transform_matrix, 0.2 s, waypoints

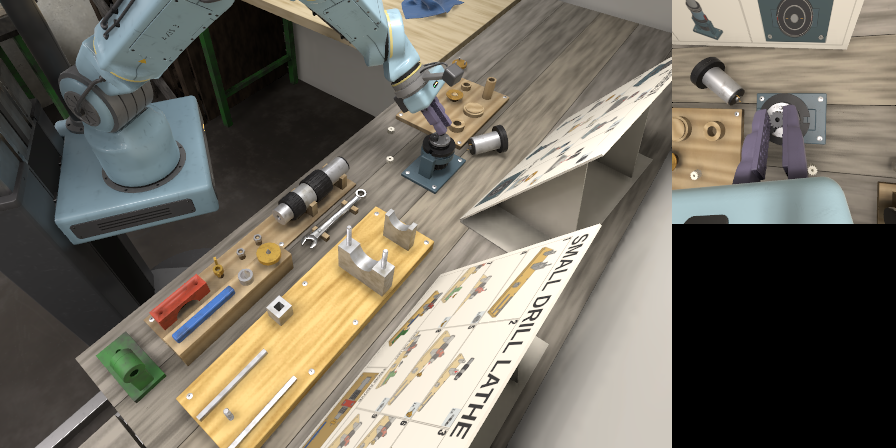R 625 -181 118, 47 -50 -73, -73 -68 -1, 14. Base. Camera 254 -739 636, 17 60 -78, 95 -30 -2
matrix: 0.488 -0.734 0.474 0.625 -0.540 -0.680 -0.497 -0.181 0.686 -0.013 -0.727 0.118; gripper: 0.014
base: 0.000 0.000 0.000

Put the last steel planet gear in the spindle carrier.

matrix: 0.488 -0.733 0.474 0.626 -0.540 -0.680 -0.496 -0.182 0.686 -0.014 -0.727 0.117; gripper: 0.010
